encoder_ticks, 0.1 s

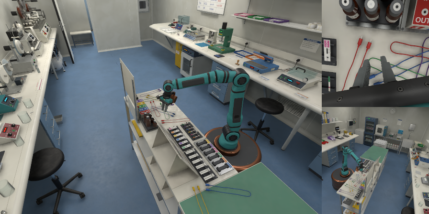R joints 22 2 101 8 69 132, 675 -213 96, 18 7 -98, 39 -92 0, 24. Camera 1104 882 981, -28 -76 -59, -94 35 -1
2296,2076,3192,2144,2830,3555,24

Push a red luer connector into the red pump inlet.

2264,2059,3232,2125,2738,3806,24
